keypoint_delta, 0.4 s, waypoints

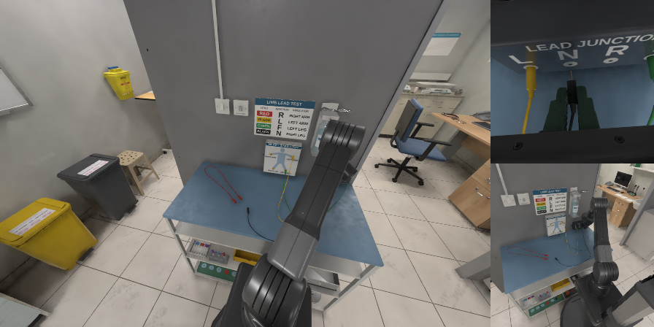R 505 679 721, 13 82 56, 97 0 -24, 11. Base. Camera 737, 0 60 80, 100 0 0

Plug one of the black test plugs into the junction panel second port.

R504501518511499497490499502
